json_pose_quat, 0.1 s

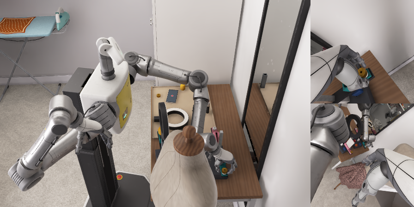R 130 -427 570, -3 -23 -97, 76 63 -17, 104, tips 9 -10 133, 25 112 135, 7 113 135, -11 113 131. L 661 -121 154, -2 -1 -100, -98 -17 2, 35, tips 15 -26 134, 26 -75 135, 7 -80 135, -11 -43 67. Base. Camera 588 -1190 1515, -19 73 -65, 98 22 -4
{"right": {"position": [0.130, -0.427, 0.570], "rotation": [0.032, 0.415, 0.903, -0.110], "gripper": 0.104, "thumb": [0.009, -0.010, 0.133], "index": [0.025, 0.112, 0.135], "middle": [0.007, 0.113, 0.135], "ring": [-0.011, 0.113, 0.131]}, "left": {"position": [0.661, -0.121, 0.154], "rotation": [0.010, 0.766, -0.643, -0.007], "gripper": 0.035, "thumb": [0.015, -0.026, 0.134], "index": [0.026, -0.075, 0.135], "middle": [0.007, -0.080, 0.135], "ring": [-0.011, -0.043, 0.067]}, "base": [0.000, 0.000, 0.000]}

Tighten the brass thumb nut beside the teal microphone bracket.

{"right": {"position": [0.129, -0.428, 0.570]}, "left": {"position": [0.661, -0.121, 0.153], "rotation": [0.001, 0.887, -0.462, -0.007], "gripper": 0.036, "thumb": [0.014, -0.025, 0.134], "index": [0.026, -0.076, 0.136], "middle": [0.007, -0.078, 0.136], "ring": [-0.011, -0.044, 0.071]}, "base": [0.000, 0.000, -0.001]}
